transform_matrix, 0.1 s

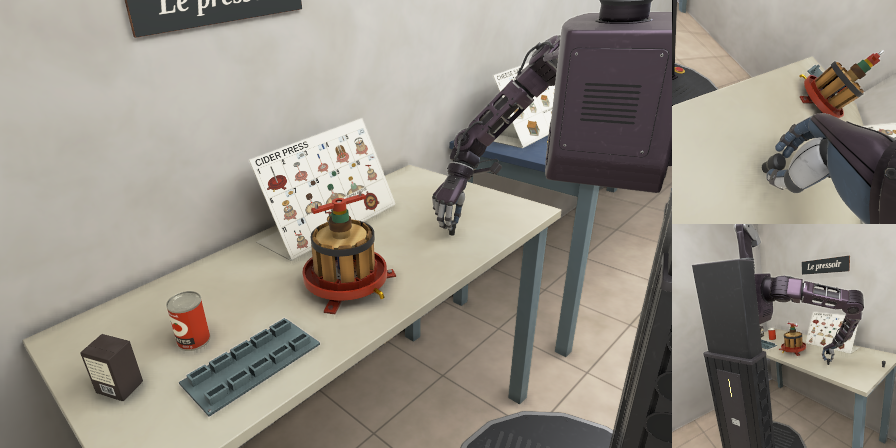R 374 -287 34, 0 0 -100, 24 97 0, 24, tips 13 21 104, 20 58 105, 5 58 105, -8 34 56, -18 33 50. Base. Camera 8 852 670, 47 -75 -47, -87 -49 -8
matrix: -0.971 0.239 -0.003 0.374 0.239 0.971 0.005 -0.287 0.004 0.004 -1.000 0.034; gripper: 0.024; thumb: 0.013 0.021 0.104; index: 0.020 0.058 0.105; middle: 0.005 0.058 0.105; ring: -0.008 0.034 0.056; little: -0.018 0.033 0.050
base: 0.000 0.000 0.000

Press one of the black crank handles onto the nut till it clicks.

matrix: -0.971 0.239 -0.002 0.374 0.239 0.971 0.004 -0.286 0.003 0.004 -1.000 0.032; gripper: 0.016; thumb: 0.013 0.025 0.104; index: 0.020 0.053 0.105; middle: 0.005 0.053 0.105
